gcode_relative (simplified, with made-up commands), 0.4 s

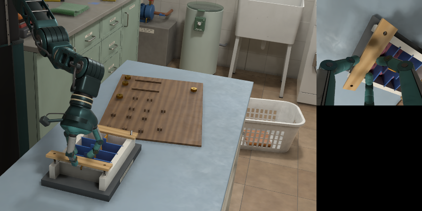R 650 -237 106, -4 5 -100, -38 92 6, 41, tips 0 -32 152, 23 13 151, -23 13 151. Base. Camera 1449 -982 800, -53 73 -44, 79 61 8

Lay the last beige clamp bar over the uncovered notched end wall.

G91 G1 X-0.1 Y-0.3 Z-3.4 A0.0 B0.0 C0.0 S26.0
